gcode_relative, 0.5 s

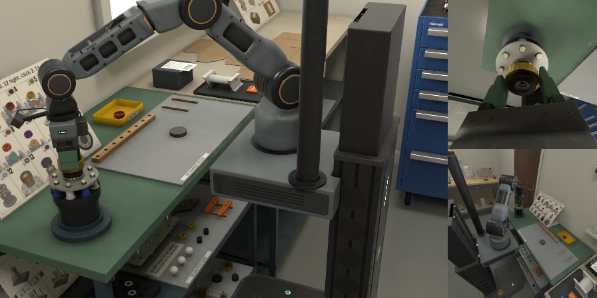R 429 392 1009, 0 0 -100, 55 -83 0, 58. Base. Camera -353 1289 1626, 36 -80 -47, -92 -40 -3

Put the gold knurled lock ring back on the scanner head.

G91 G1 X-0.2 Y-0.6 Z-20.9 A0.0 B0.0 C0.0 S44.8
